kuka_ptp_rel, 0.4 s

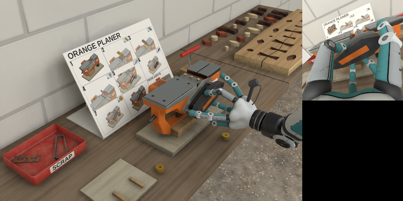R joints 50 36 106 124 67 15, 645 -403 131, 100 -1 1, 0 -28 -96, 48, tips 0 -31 146, 89 -29 145, 19 28 146, -18 25 146, -89 -29 145. Torso joints 493. Base. Camera 237 390 698, 53 -65 -54, -78 -63 0

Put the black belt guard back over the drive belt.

PTP_REL {A1 -1.22, A2 1.14, A3 -2.09, A4 0.79, A5 -1.16, A6 0.38}
GRIP(33.5)
SET_middle({middle_x 1.1, middle_y -0.1, middle_z 0.7})
